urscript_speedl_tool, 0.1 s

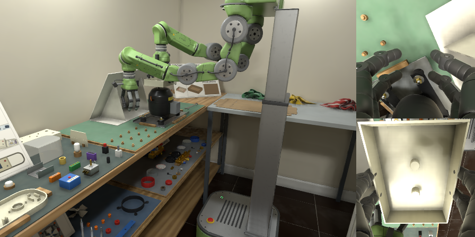R -90 190 1347, 0 100 0, 91 0 -42, 110, tips 18 -64 148, 18 62 147, -18 62 147, -18 -63 147. L -239 318 1224, 0 100 1, -58 0 82, 40, tips 18 28 146, 18 -28 146, -18 -28 146, -18 28 147. Base. Camera 1248, 1 29 96, 100 -2 0

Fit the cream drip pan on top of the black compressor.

speedl(in_tool([0.001, 0.003, 0.034, 0.00, 0.00, 0.00]), a=5) # right
rq_move(63) # right
set_thumb([0.000, 0.000, 0.000]) # right
set_index([0.000, 0.000, 0.000]) # right
set_middle([0.000, 0.000, 0.000]) # right
set_ring([0.000, 0.000, 0.000]) # right
speedl(in_tool([0.000, 0.000, 0.000, 0.00, 0.00, 0.00]), a=5) # left
rq_move(175) # left
set_thumb([0.000, 0.000, 0.000]) # left
set_index([0.000, 0.000, 0.000]) # left
set_middle([0.000, 0.000, 0.000]) # left
set_ring([0.000, 0.000, 0.000]) # left
set_base([0.000, 0.000, 0.00])
